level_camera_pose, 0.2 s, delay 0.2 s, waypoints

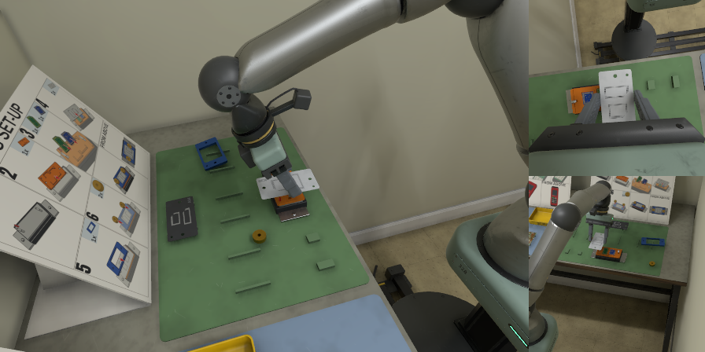R 22 410 448, 40 91 9, 21 0 -98, 57. Camera 498, -4 67 74, 100 6 0
R506603362540591509521500402057

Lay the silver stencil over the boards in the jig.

R504604367537591483458500409052
